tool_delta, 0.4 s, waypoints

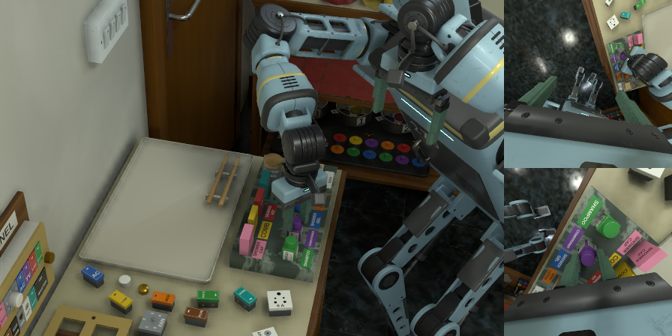R 127 1173 1220, -1 100 0, -82 0 -57, 32. L 291 821 1111, -1 100 0, -68 -1 73, 110. Base. Camera 1255, 2 64 76, 100 -3 0

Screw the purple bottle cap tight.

R500500498500500419500 L500500500 B500500500
